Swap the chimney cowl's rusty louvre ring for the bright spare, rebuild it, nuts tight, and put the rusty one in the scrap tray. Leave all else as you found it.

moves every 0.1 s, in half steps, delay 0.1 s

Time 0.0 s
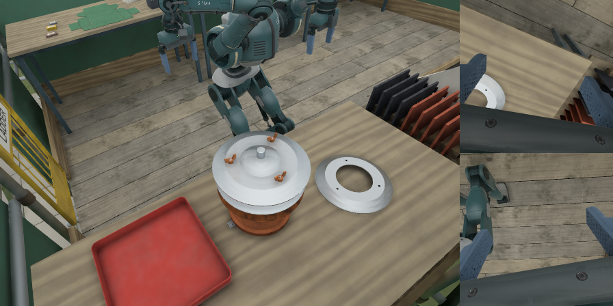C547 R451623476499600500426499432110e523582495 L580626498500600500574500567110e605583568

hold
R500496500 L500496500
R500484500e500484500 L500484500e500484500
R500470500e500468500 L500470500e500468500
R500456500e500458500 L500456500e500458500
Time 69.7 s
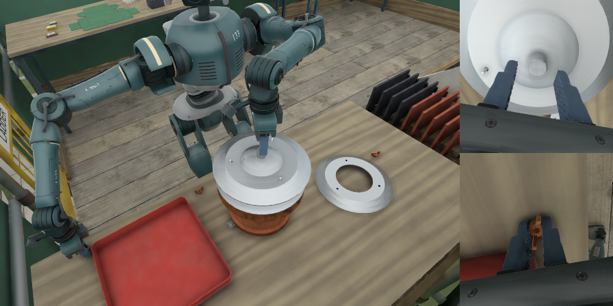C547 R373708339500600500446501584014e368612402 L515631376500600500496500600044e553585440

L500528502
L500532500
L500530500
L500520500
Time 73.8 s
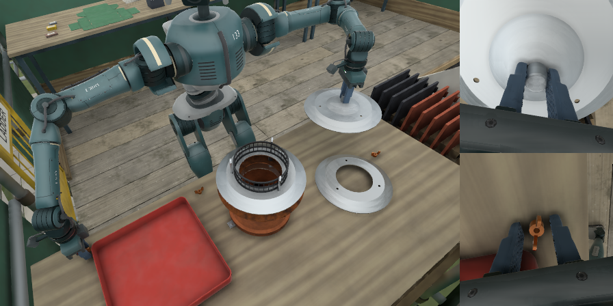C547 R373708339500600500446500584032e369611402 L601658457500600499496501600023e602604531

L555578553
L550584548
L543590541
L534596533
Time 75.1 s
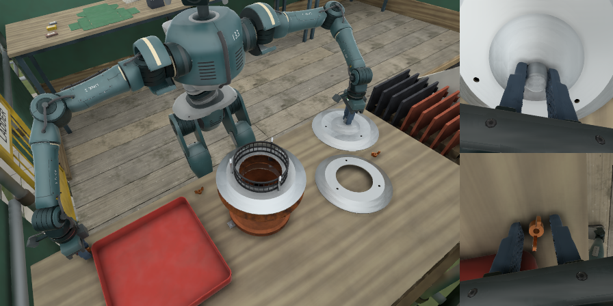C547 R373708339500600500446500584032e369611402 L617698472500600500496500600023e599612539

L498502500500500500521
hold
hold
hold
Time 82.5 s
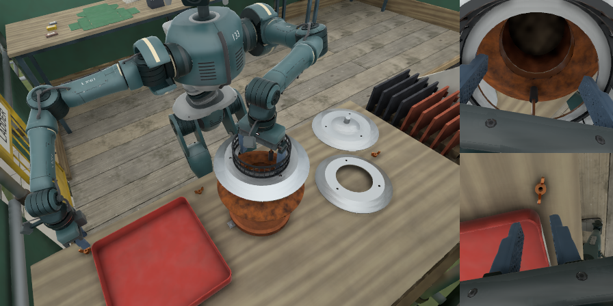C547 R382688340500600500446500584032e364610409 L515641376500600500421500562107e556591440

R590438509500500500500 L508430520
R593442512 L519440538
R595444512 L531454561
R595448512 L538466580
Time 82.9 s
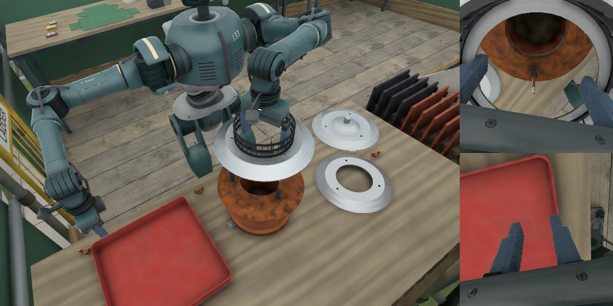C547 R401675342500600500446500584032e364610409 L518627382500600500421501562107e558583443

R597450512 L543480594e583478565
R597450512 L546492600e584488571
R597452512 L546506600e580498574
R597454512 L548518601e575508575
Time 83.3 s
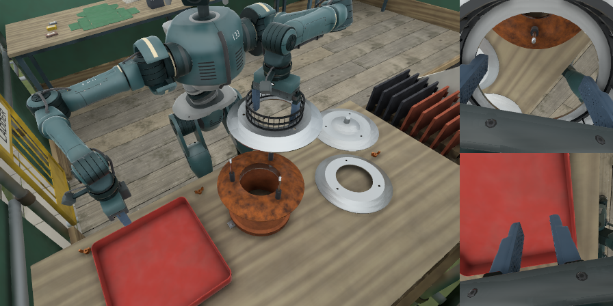C547 R422664345500600500446500584032e369608401 L527624402501600499421501562107e575579456

R600456511 L547530598e569516576
R600456511 L545538596e564522579
R601458513e556476450 L542548591e557528578
R599458513e562472453 L541558587e551534577
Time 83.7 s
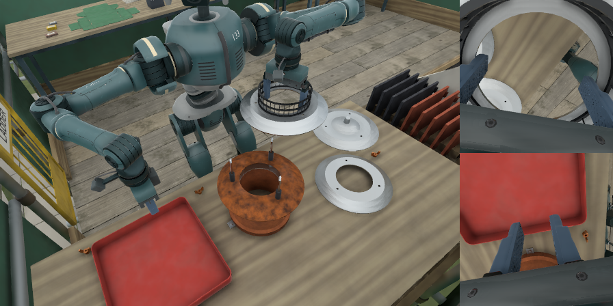C547 R443654347500600500446500584032e379606391 L537631422501600499421501562107e590582472

R600460511e568472454 L536572578e544540571
R602462511 L532580569
R602464511 L524590553
R602464511 L517598540
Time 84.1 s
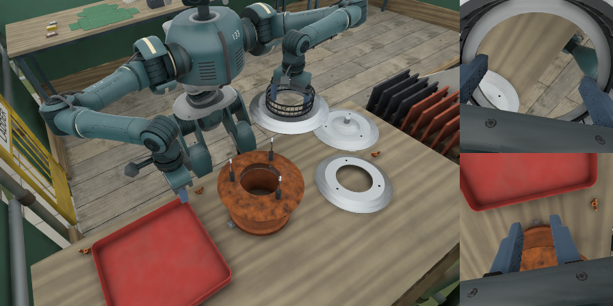C547 R465646350500600500446500584032e394600380 L545647438500600499421501562107e600590488

R602466511 L510604524
R603468513 L504606511
R604470511 L502608502e502550490
R606472512e596472490 L500608500e499546486
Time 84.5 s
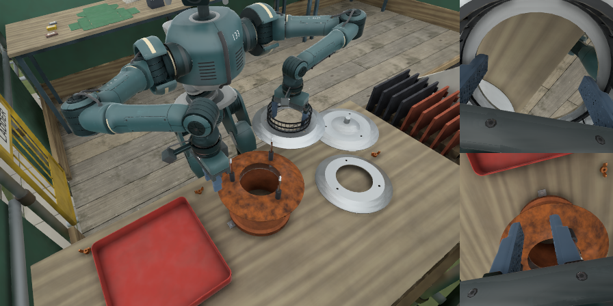C547 R487638353499600500446499584032e413595374 L547671442500600500421500562107e603603492

R606474512 L500606500
R606478512 L500600500
R608486512 L500588500
R603494513 L500574500
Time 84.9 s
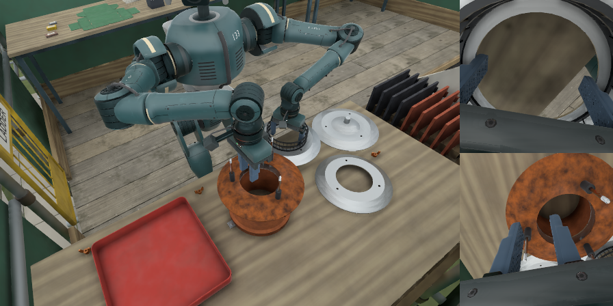C547 R510633356499600500446499584032e434590372 L547694442500600500421500562107e602614489

R588508510 L500556500
R564522506 L500540500
R534526502 L500526500
R512522500 L500516500
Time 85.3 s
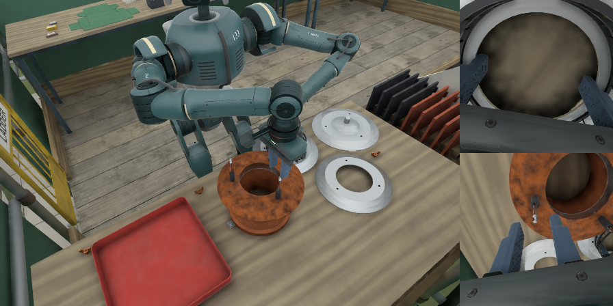C547 R527636358499600500445499584032e453590376 L547706442500600500421500562107e601621487

R502512500 L500510500
hold
hold
hold
R500514498 L500504500e499494494
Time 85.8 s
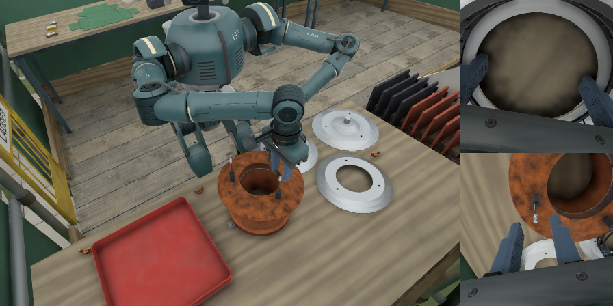C547 R527638358500600500446500584032e455592376 L547706442500600500421500562107e601622487

R500530498 L500502500500500500490e501494496
R498554498 L500500500500502500490
R498570500 L500500500500502500490
R500578500
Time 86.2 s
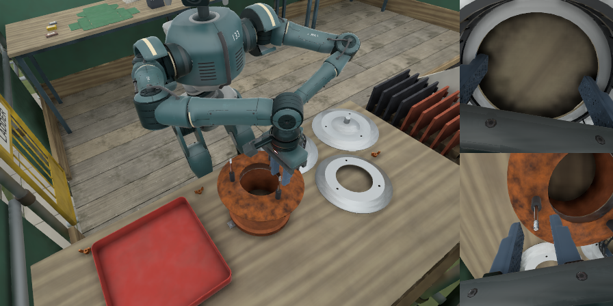C547 R527644358500600500445500584032e454595375 L547706442500600500421500562107e601621487

R500570500
R500552498 L500500502500500500491
R500532500
R500514500
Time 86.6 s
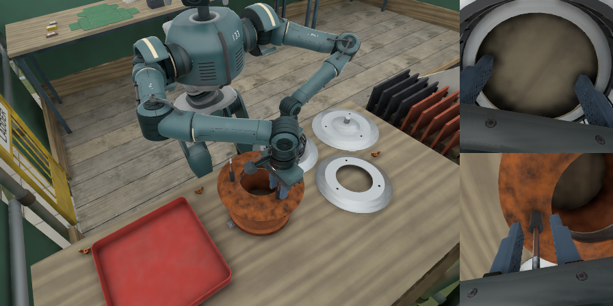C547 R527659358500600500446500584032e453602374 L547706442500600500422500562092e601621487

hold
hold
R500500500500500500468
hold
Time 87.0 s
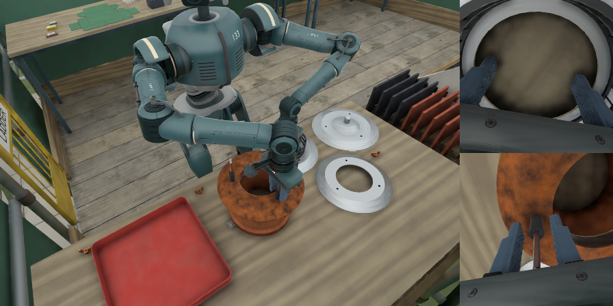C547 R527661358500600500446500584032e453603374 L547706442500600500422500562088e601621487

hold
hold
R500498500
R500488500
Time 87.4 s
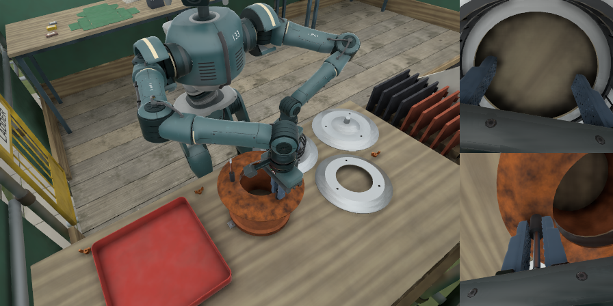C547 R527661358500600500446500584015e453603374 L547706442500600500422500562088e601621487

R500476500
R500452500
R500430500
R502408500
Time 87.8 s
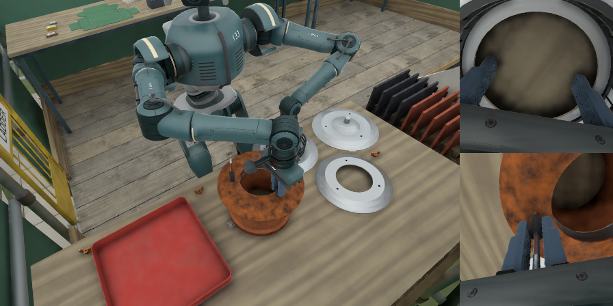C547 R527655357500600500446500584015e453600374 L547706442500600500422500562088e601621487

R500398502e506448511
R493398503500498500500e500446512
R482408507500496500500 L500498500
R456430516500494500500 L500490500
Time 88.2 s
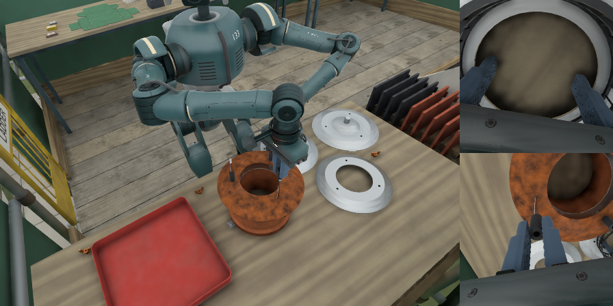C547 R527635358500600500445500584015e454590376 L547706442500600500422500562088e601621487

R428450527500492500500 L500476500
R408476534500492500500 L498456500
R402498536502492500500 L498434498500500500460
R399520538502492502500 L498414498502502500460
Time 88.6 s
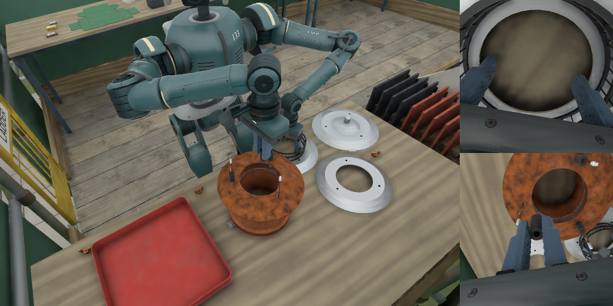C547 R513623363501600499441501581015e440585374 L547701442500600499422500562088e601619488

R402532536502492502500 L497402493502504500460
R404546537502492500500e443516501 L492400480500508500460e498444489
R408556534502492500500e404530510 L484404464500510500463
R412566532500492498500e405536517 L478408453500512500500
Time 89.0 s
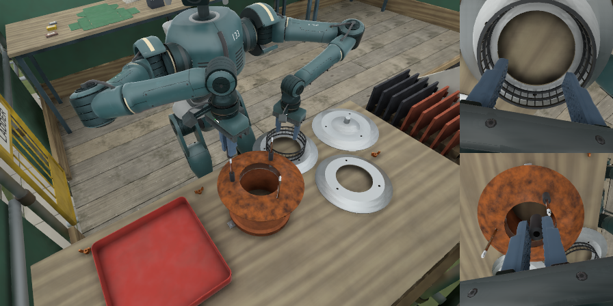C547 R493629370500600500436500577015e419589374 L546681441500600500424500565060e602609488

R419572529500492500500 L476414447500512500500
R427578529502490500500 L473416438500514500500
R434584524502490500500 L472422434500512500500
R441590521500492500500 L468426431500512500500
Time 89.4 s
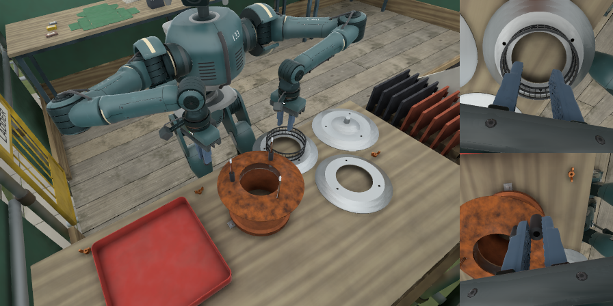C547 R475644377500600500431500572015e400597378 L541662429500600500430500571032e598599479

R450594519500492500500 L469430429500512500500
R456598518500492500500 L467432427500512500500
R463600513500492500500 L467436425500512500500
R470602511500492500500e479524514 L466442420500514500500e444468443
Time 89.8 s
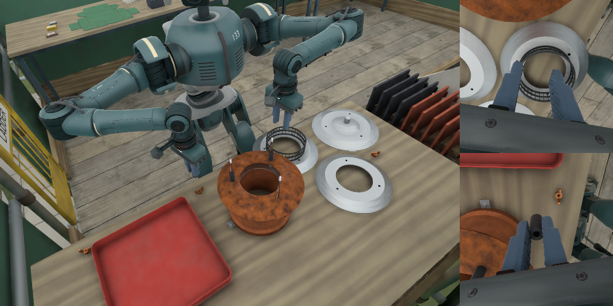C547 R464664381500600500427500568015e388606383 L534646414500600500437500577032e589592466

R476604508500492500500 L466452422498512500500
R482604507500490500500 L471472436498510500500
R487602504500492500500 L479492449498506500500
R493588503500494500500 L489508470500504500500
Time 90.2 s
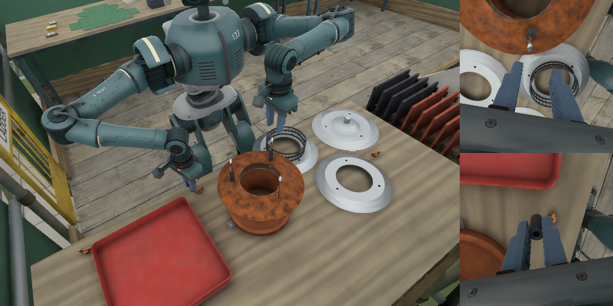C547 R458687383500600500422500563015e385612385 L527636399500600500444500583032e578587454

R498572502500496500500 L496514489
R500548500498496500500 L500510498
R500528500 L500504500
R500512500
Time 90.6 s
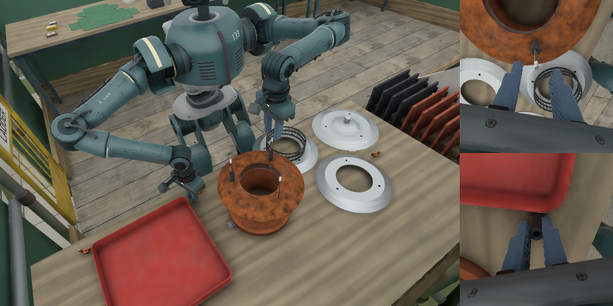C547 R457703384500600500420500560015e388617384 L525638395500600501445500584032e575588451

R500506500
hold
hold
R500504500 L500514500
R500502500500502500517 L502530500
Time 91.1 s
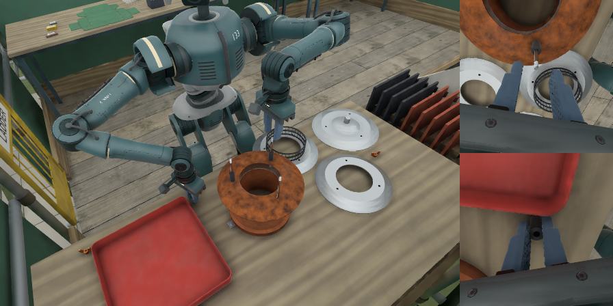C547 R457703383500600500420500560015e389617383 L525638395500600500445500584032e575588451

R500500500 L502554500
L500572500
L500578500
L500572500
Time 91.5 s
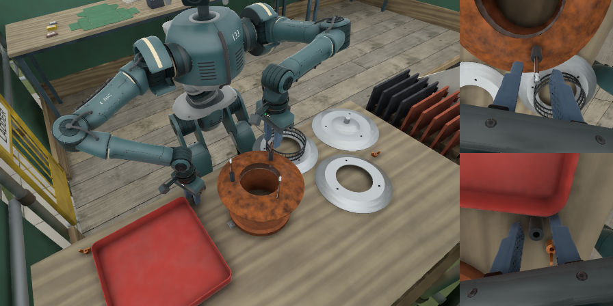C547 R457704384500600500420500560032e389617383 L525649395500600501445500584032e576593451

L500552500
L500532500
L500514500
hold
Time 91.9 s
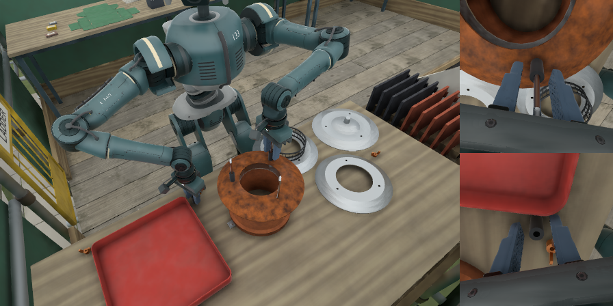C547 R457704383500600500420500560032e389617383 L525660395500600500445500584032e577599450

L500500500
L500500500500500500468
hold
hold
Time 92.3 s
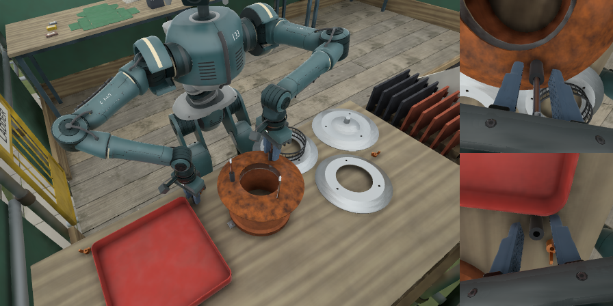C547 R457703383500600500420500560032e389617383 L525661395500600500445500584027e577599450

hold
hold
hold
L500494500
L500484500
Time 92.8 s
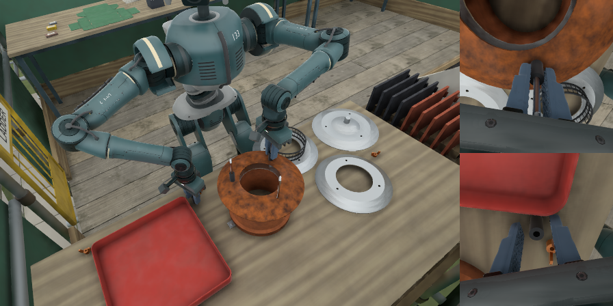C547 R457703383500600500420500560032e389617383 L525661395500600500445500584015e577599450

R500494500 L500464500
R500484500 L500440500
R500464500 L500418500
R500442500500502500500e489476506 L500404500
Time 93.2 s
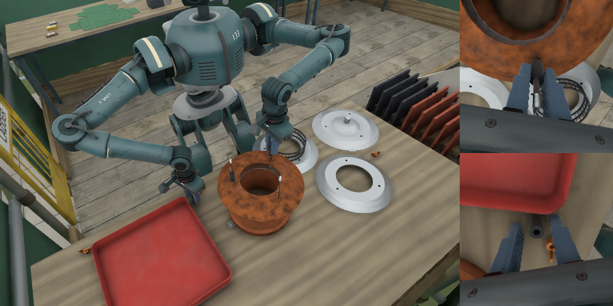C547 R457702383500600500420500560032e388617384 L525653395500600500445500584015e577596451

R502422500500506500500 L500406502
R504408499500512500500 L502426502
R511400498502514500500 L514454511
R515398497502512500500 L534482523
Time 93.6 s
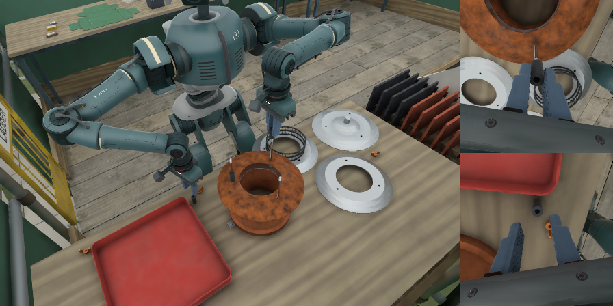C547 R458686383500600499423501564032e385612386 L525635395500600500445500584015e575587452

R521400496500512500500 L556508537
R530400493500514500500 L570530550500500500500
R538402491500514502500e537462476 L577546555e565522567
R547408489500512502500 L579554556e562526573
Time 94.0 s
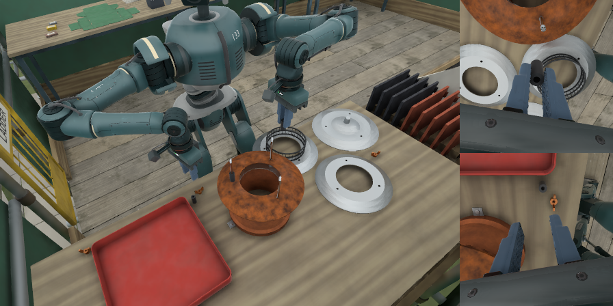C547 R462664382501600500430501571032e386606384 L536635402500600500445500584015e584588460

R556414486500512500500 L579556556e555530574
R566422484502514500500 L575560553
R577434482502514500500 L574564553
R586448478500514500500 L572568550
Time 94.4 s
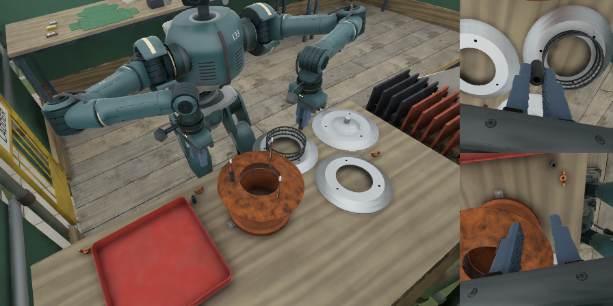C547 R474645380500600500437500578032e399598378 L553647414500600500445500584015e596594476

R583464479498512500500 L570570550
R572480483498510500500 L568572548
R551496487500506498500 L566576547
R528506493 L563578544
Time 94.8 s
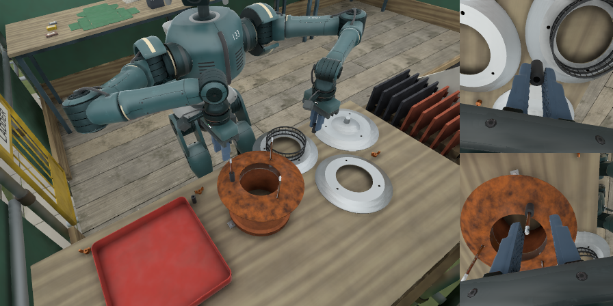C547 R491637376499600500444500583032e416592373 L568662425499600500446500584015e603603492

R509508496500502500500 L557582541500500498500e510526557
R502506498 L554586539e505524548
L549592534
R500500500 L541596528
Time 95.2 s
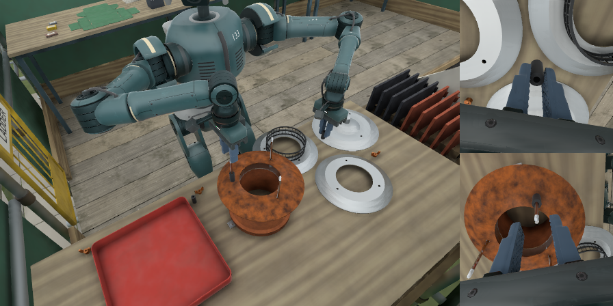C547 R495638375500600500446499584032e420593373 L580680434500600500446500584015e605609504

L531590520
L516578511
L507558503
L502538502
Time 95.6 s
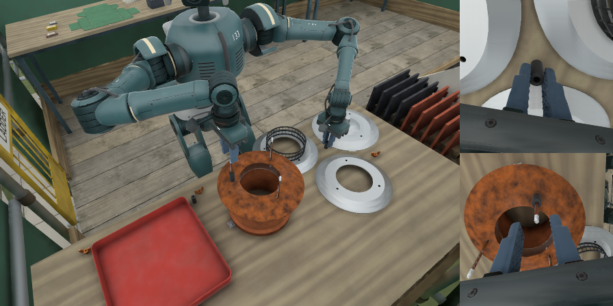C547 R495638375500600500446500584032e420593373 L587699438500600500445500584015e605616506

L500522500
hold
hold
hold
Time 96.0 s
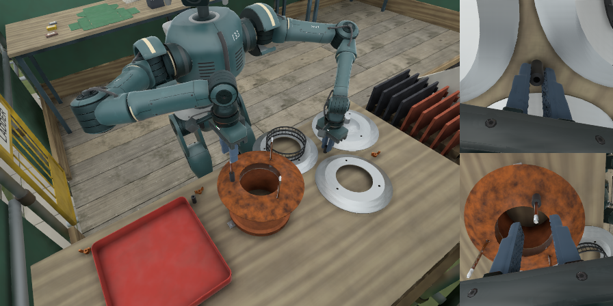C547 R495638375500600500446500584032e420593373 L587704438500600500446500584015e605618505

hold
R500514500 L500506500500500500517
R500530500
R500554500500498500500e496516497
R500570502e494520497
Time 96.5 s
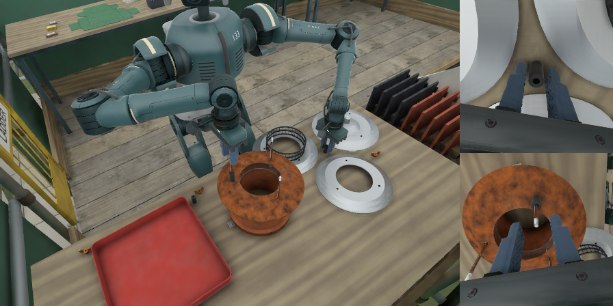C547 R495641375500600500446500584032e420594372 L587704438500600500446500584028e604619505

R500576500
R500572500
R500552500
R500532500
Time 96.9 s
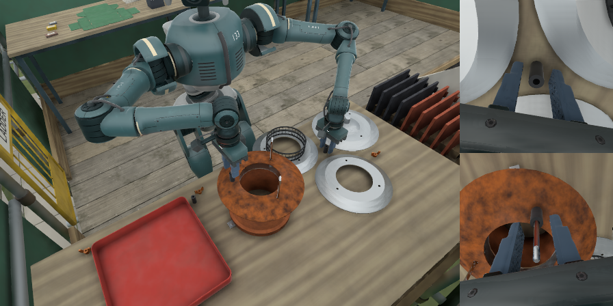C547 R495656375500600500445500584032e419599372 L587704438500600500446500584032e604619505

R502514500
hold
R500500500
R500500500500500500468
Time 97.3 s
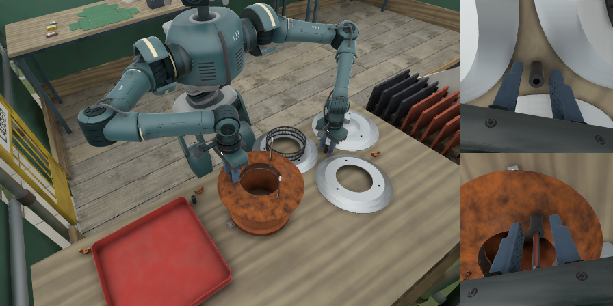C547 R495661375500600500445500584032e419601371 L587704438500600500446500584032e605619505

hold
R500500500
hold
hold
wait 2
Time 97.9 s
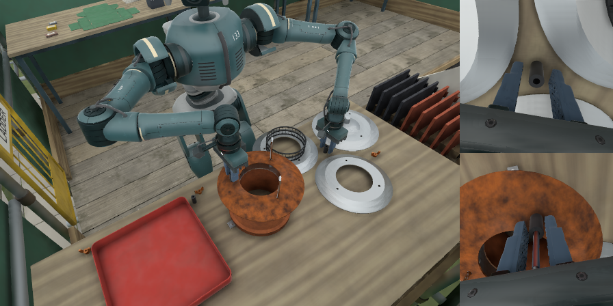C547 R495661375500600500445500584017e419601371 L587704438500600500446500584032e605619505

hold
R500498500 L500498500
R500490500 L500488500
R500476500 L500474500500498500540
R500452500 L501456496500492500540
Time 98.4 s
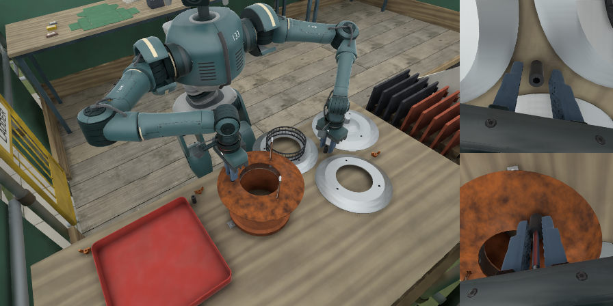C547 R495660375500600500445500584015e419601371 L587703438500600500446500584032e605618506

R500430500 L502446488500486500540
R500412500 L511452472500476500540e501478484
R500404500 L521464453500466500536
R500416500 L528482440500462500500
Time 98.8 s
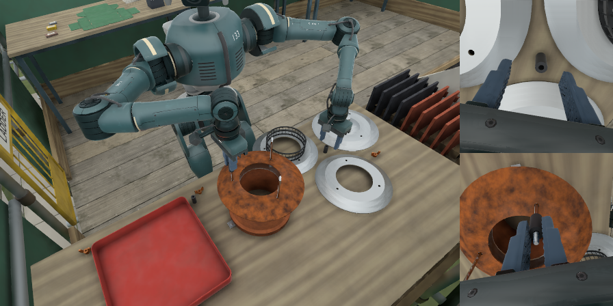C547 R495646375500600500445500584015e419596372 L588693435500600500437500578061e605614505

R494436501500498500500 L528494436500462500500
R477468506500494500500 L528502436500462500500
R455498510500490500500 L528504436500462500500
R434528514500484500500e433516512 L528508438500462500500
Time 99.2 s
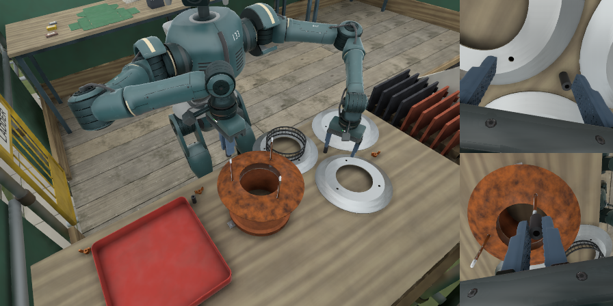C547 R493632375500600500443500582015e418590373 L594691422500600500418500557088e603615494

R419548517500480500500e417524519 L528510438498462500500
R415562521500478500500 L528512436498464500500
R419570519502476500500 L526514440500464500500
R423574518502476502500 L522512449500470498500
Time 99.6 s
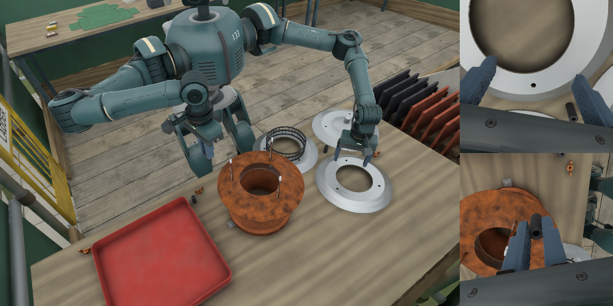C547 R477641379501600499433501574015e401596377 L600693409499600500405499532088e599617481

R425576518500478502500 L517508463498478498500
R428578517500478500500 L510504481498488500500
R432582516500478500500 L503502494
R436586514500478500500
